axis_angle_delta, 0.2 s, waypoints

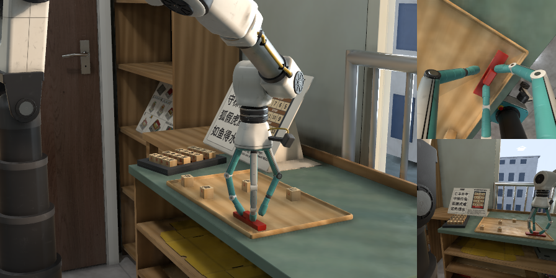R 384 -418 809, 0 -1 -100, -100 9 0, 34, tips 0 -21 200, 20 12 200, -24 13 199. Base. Camera -399 -1488 1267, 52 83 -22, 85 -53 0

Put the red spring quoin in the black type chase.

position: 0.0 0.0 0.0; gripper: 3.2; thumb: 0.0 0.5 0.0; index: 0.0 0.1 0.0; middle: 0.0 0.0 0.0
base: 0.0 0.0 0.0
